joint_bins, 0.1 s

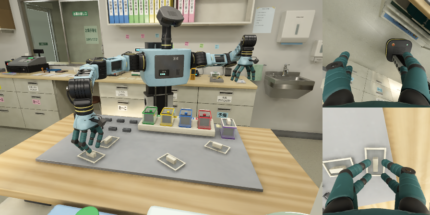R joints 89 52 -94 47 93 -85 41, 561 -491 911, 0 0 -100, 69 -72 0, 22, tips 18 -19 132, 19 19 131, -19 19 131, -19 -19 131. L joints 115 102 -87 125 -78 116 -65, 301 420 1065, 0 0 -100, 0 -100 0, 112, tips 19 66 131, 19 -66 131, -19 -66 131, -19 66 131. Torso joints 673. Base. Camera 1217 -438 1281, -89 31 -34, 33 94 0

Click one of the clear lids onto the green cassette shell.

127 129 128 129 128 130 128 49 128 128 128 128 128 128 128 128 128 128 128 128 128 128 128 128 128 128 128 255 128 128 128 128 128 128 128 128 128 128 128 128 128 128 128 128
